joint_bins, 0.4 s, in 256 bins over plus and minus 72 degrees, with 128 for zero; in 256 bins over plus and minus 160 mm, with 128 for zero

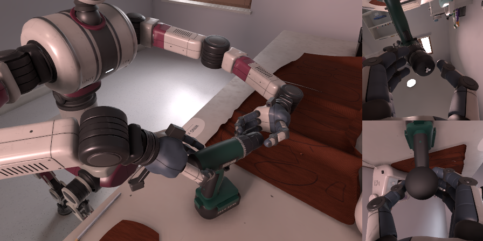R joints 127 58 90 100 116 49 61, 721 -170 194, 35 68 -64, -89 45 0, 50, tips 0 -35 145, 23 25 146, 0 33 146, -23 28 146. L joints 113 15 84 39 5 -72 151, 793 -24 190, -9 -100 0, 94 -8 32, 57, tips 0 36 145, 23 -32 146, 0 -38 146, -23 -32 146. Torso joints 54. Camera 880 -495 580, -43 67 -60, 84 55 1

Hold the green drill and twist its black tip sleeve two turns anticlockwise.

128 128 128 128 128 128 128 109 128 99 138 128 145 133 128 144 132 128 144 132 128 129 128 127 128 126 128 131 128 132 128 128 123 128 128 126 128 128 123 128 128
